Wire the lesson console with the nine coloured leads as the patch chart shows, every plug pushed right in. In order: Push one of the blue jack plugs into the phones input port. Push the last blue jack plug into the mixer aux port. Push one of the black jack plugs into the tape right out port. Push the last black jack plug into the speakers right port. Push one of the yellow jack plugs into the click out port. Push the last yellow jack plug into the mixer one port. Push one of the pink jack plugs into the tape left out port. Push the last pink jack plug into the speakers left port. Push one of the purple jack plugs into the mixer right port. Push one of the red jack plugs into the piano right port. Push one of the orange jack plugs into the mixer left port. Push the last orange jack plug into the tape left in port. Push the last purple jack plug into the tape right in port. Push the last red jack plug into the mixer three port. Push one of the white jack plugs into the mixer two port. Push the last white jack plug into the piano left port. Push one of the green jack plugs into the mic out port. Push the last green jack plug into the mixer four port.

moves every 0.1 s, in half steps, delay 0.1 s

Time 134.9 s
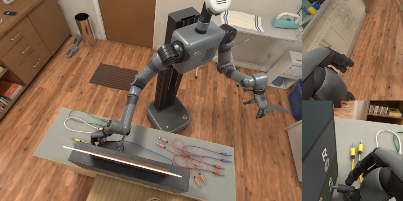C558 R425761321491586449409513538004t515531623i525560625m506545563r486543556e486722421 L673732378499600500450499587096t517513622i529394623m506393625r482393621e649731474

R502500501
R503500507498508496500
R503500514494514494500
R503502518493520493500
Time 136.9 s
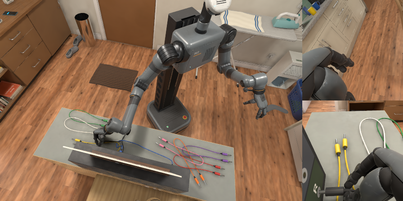C558 R426762326487583446420524555000t516533623i524552624m506543575r487540566e490725421 L673732378499600500450499587096t517513622i529394623m506393625r482393621e649731474

Rm500500497r500500497
Rt502510497m500500497r500500497
Rm500500497r500500497
Rm500500497r500500497
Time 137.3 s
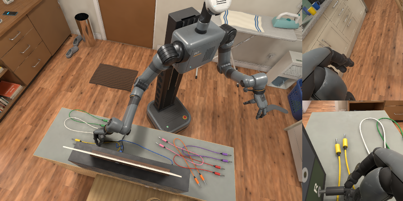C558 R426762326487583446420524555000t516535623i524552624m506544570r487540562e490725421 L673732378499600500450499587096t517513622i529394623m506393625r482393621e649731474

hold
Rt502512497i499489496m500500497r500501497
R498500499t503518494i499484492m500500497
R496500495t503519494i499483492
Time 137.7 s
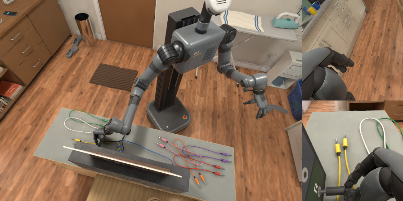C558 R426762326487583446420524555000t516535623i524552624m506544566r487541558e490725421 L673732378499600500450499587096t517513622i529394623m506393625r482393621e649731474

R497500491t503519493i498482491m500501498r500501499
R497500486
R499500480r500501499e491494487
R501500477m500501499
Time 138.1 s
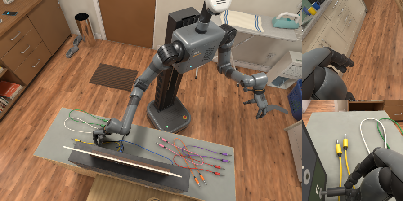C558 R425762325487583446421523556000t513537623i524551624m506545564r487542557e489725419 L673732378499600500450499587096t517513622i529394623m506393625r482393621e649731474

R498500473
R501502469 L499500497
R500504471
R499502476
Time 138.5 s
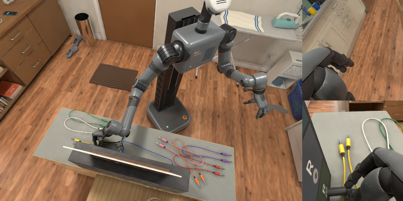C558 R425761322486583446421523556000t513537622i524551624m506545563r486543557e489724417 L673731379499600500450500587096t517513622i529394623m506393625r482393621e649731474

R501504479
hold
hold
R501504487 L499502494
R503504492t506517494i499483492
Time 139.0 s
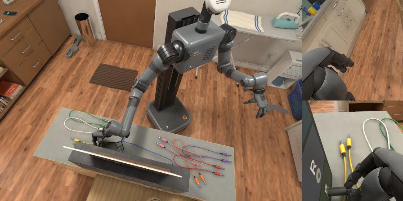C558 R425761322486583446421523557000t513537622i524552624m506545563r486543557e489724416 L673731379499600500450500587096t517513622i529394623m506393625r482393621e649731474

R504504493t505511496i499490495m500499503r500499502
R504504493t504499500i500503499m500500506r500498506
R502504494t503491501i501512500m500499510r500499506 L499500497
Rt503489502i501513501m500499508r500499506
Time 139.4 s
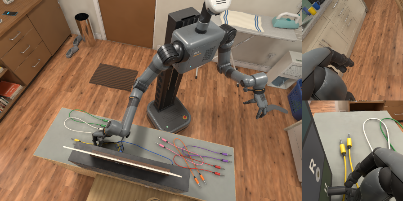C558 R425761322487583446420524556000t515537622i524555624m506545568r487541560e489724417 L673732379499600500450499587096t517513622i529394623m506393625r482393621e649731474

Rt502489501i501512501r500499505
R499500502t501495500i500504500m500500502 L498500499
Rt500499500r500500502 L498500499
Ri500498500
